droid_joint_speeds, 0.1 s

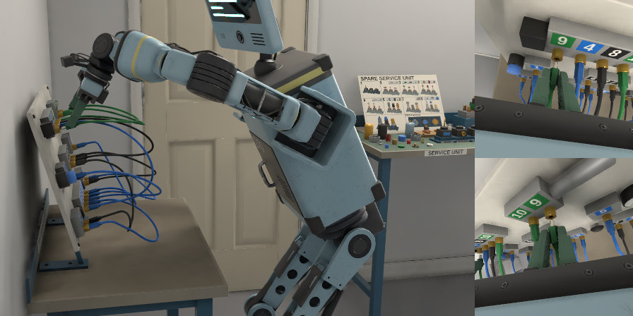R joints 140 33 -98 83 -83 62 -113, 658 -129 379, 53 32 -79, -13 -88 -45, 13. L joints 144 26 -102 77 -88 77 -129, 659 152 380, 50 -1 -87, -1 -100 1, 13. Torso joints 416. Base. Camera 611 1815 674, -22 -95 -23, -97 22 1

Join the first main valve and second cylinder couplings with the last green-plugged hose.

[-0.11, -0.12, 0.02, -0.31, 0.03, -0.02, -0.20, 1.00, -0.09, -0.13, -0.03, -0.28, -0.06, -0.05, -0.15, 1.00, 0.001, 0.000, 0.000, 0.00]
